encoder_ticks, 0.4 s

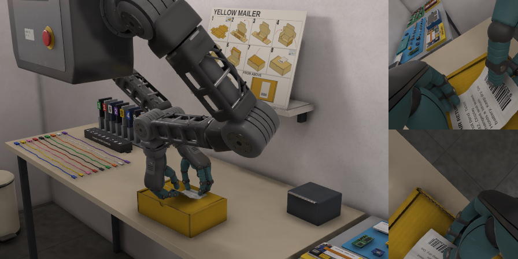R joints 34 25 -99 113 20 -82 -93, 267 -13 869, 72 13 -68, -67 -10 -74, 2, tips 14 36 124, 23 54 125, 6 53 125, -10 43 56. L joints 56 31 -109 97 50 -24 4, 352 -5 845, 0 0 -100, -18 98 0, 37, tips 15 -20 124, 24 -72 125, 6 -72 125, -10 -40 66. Torso joints 524. Base. Camera -525 -1048 1440, 62 73 -29, 76 -65 -1
2440,2338,927,3336,2278,1110,994,2,14,36,124,23,54,125,6,53,125,-10,43,56,2689,2404,805,3154,2612,1772,2089,37,15,-20,124,24,-72,125,6,-72,125,-10,-40,66,524,0,0,2048

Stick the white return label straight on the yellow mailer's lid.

2443,2340,930,3342,2283,1105,993,25,14,28,124,23,65,125,6,72,124,-10,41,64,2684,2404,803,3148,2611,1777,2087,21,16,-32,122,23,-68,124,6,-68,124,-10,-40,63,523,0,0,2048
